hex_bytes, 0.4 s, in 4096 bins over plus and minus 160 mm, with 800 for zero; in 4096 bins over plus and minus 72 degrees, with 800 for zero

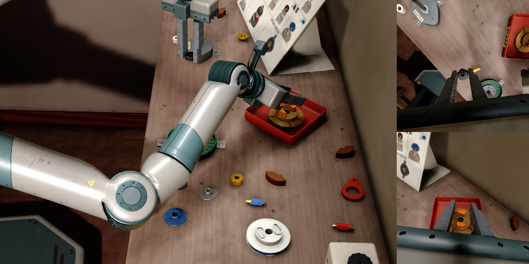R 235 879 1143, 65 57 50, 62 0 -79, 40. L -16 810 1219, 0 100 0, 86 0 -52, 28. Base. Camera 951, 0 66 75, 100 0 0

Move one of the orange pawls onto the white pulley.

74E7F987380D7FE7F8B0F800800800800800800FFF800800800
